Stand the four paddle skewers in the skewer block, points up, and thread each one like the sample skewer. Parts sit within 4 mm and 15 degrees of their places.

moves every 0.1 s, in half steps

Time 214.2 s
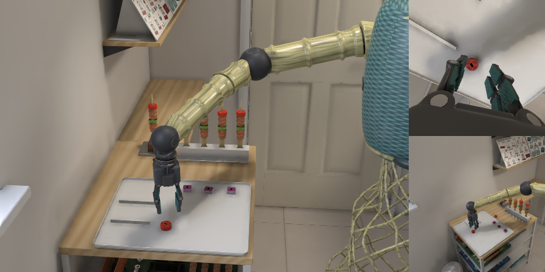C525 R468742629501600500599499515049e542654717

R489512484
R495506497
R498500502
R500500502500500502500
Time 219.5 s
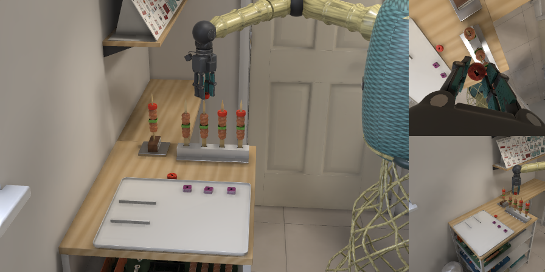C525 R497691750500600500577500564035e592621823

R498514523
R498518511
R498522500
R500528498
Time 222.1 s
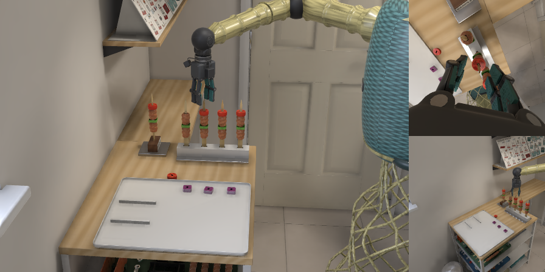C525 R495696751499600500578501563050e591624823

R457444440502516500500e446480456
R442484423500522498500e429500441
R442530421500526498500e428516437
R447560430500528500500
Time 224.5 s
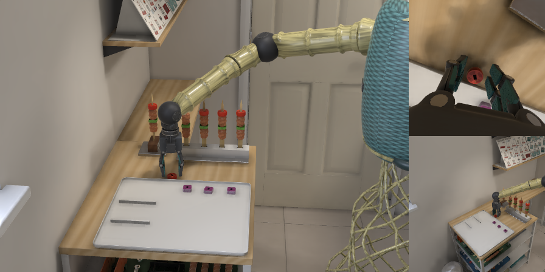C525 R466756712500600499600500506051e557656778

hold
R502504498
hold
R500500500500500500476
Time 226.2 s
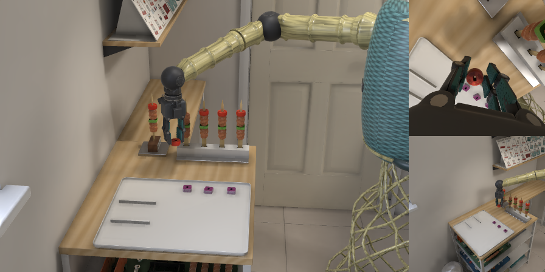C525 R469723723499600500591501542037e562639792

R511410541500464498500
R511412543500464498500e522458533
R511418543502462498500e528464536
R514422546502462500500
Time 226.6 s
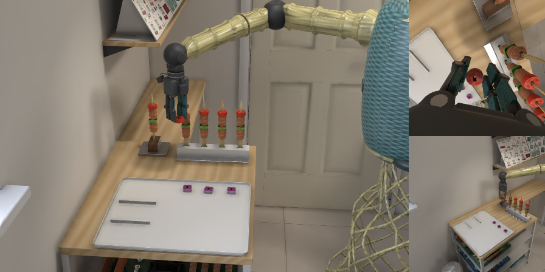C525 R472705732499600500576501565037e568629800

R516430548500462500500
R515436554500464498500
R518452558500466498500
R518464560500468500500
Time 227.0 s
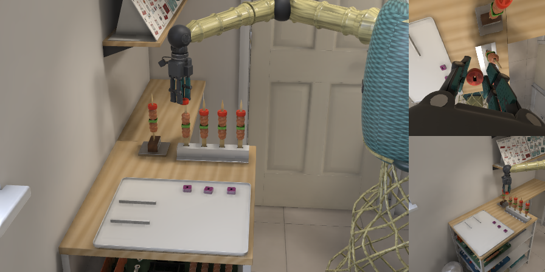C525 R475692744499600500556501583037e575622808

R517482550500474500500
R512494534502484500500
R507498515502492500500
R501498504
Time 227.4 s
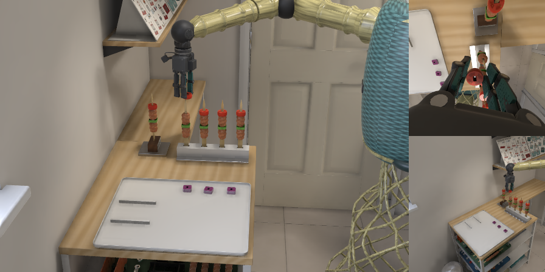C525 R478691750499600500546500589037e580621812

hold
hold
R497502517500500498500e500494502
R492504534
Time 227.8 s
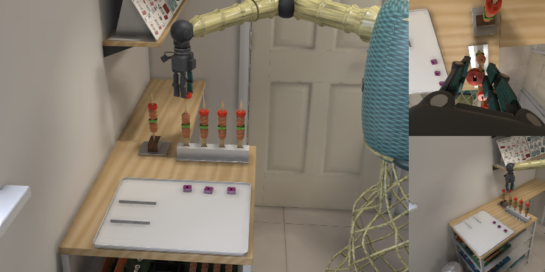C525 R477690753500600500546500589037e580621812

R492510534
R496518523
R498516511
R500520502
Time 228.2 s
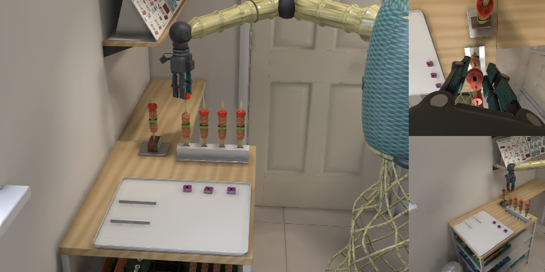C525 R476694758501600500546500589037e581621813

R500528498
R500534498
R499548494
R499556492
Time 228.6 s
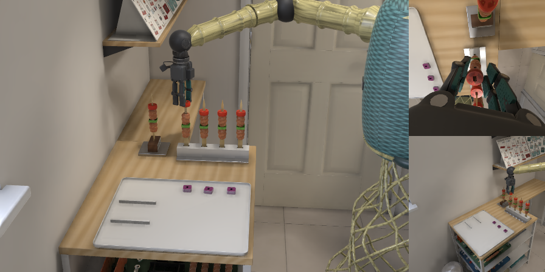C525 R476703757501600500546500589037e580625813

R500548490
R501532492
R501518494
hold
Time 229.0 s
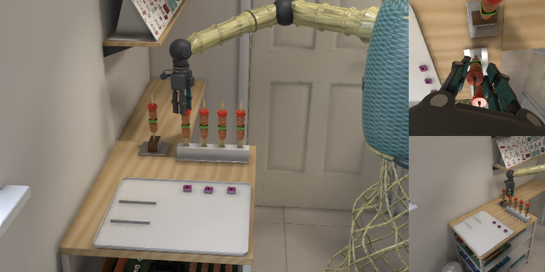C525 R476710756501600500546500589037e579628812

hold
R500500500500500500515
R500500500500500500513
hold
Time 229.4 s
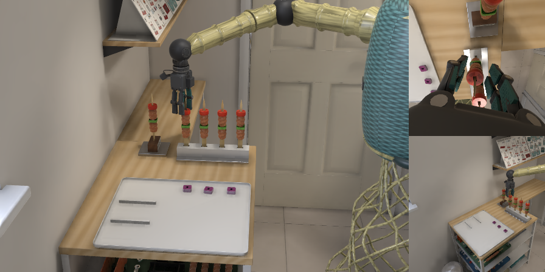C525 R476710756501600500546500589050e579628812

hold
hold
hold
hold
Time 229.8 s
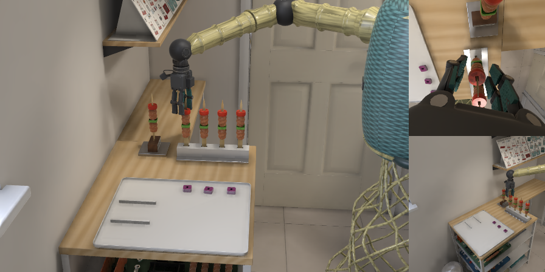C525 R476710756501600500546500589050e579628812

R502468498e501492506
R502434498e505478505
R502406500
R508396501
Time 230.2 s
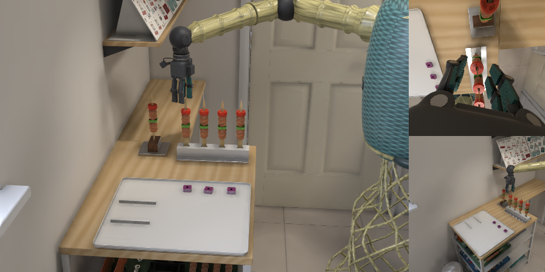C525 R476695756500600500546500589050e580623813

R534404508
R564420518
R581434525
R581444525e565478546
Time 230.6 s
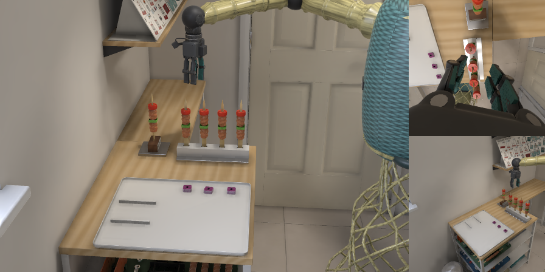C525 R490678760499600500546500589050e590614821

R564458518e550488534
R542474509e532494521
R519486503
hold
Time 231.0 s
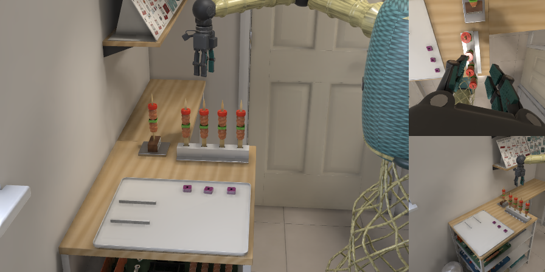C525 R497673762500600500546500589050e598612826

hold
hold
hold
hold
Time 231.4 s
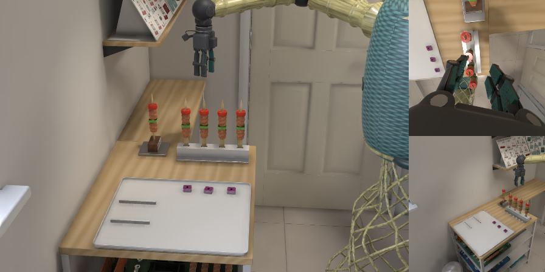C525 R497673762500600500546500589050e598612826

hold
hold
hold
hold
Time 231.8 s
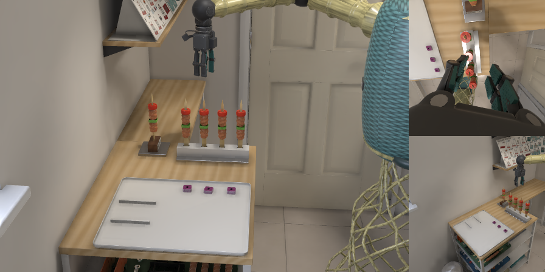C525 R497673762501600500546500589050e598612826

done
